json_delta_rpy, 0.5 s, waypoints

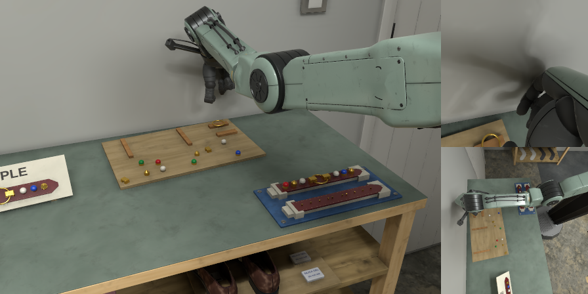R 853 -273 945, 0 0 -100, 43 -90 0, 27, tips 22 24 129, 22 88 131, 7 52 90, -13 48 79. Base. Camera -10 431 1393, 68 -56 -48, -64 -77 -1

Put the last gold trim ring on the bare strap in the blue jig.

{"arm": {"position": {"x": 0.3, "y": -1.2, "z": -68.9}, "rotation": {"roll": 0.0, "pitch": -0.1, "yaw": 0.1}, "thumb": {"thumb_x": 0.0, "thumb_y": -0.2, "thumb_z": 0.0}, "middle": {"middle_x": 0.0, "middle_y": 0.0, "middle_z": 0.1}, "ring": {"ring_x": 0.0, "ring_y": 0.0, "ring_z": 0.1}}, "base": {"forward": 0.1, "left": 0.0, "turn_left": 0.0}}
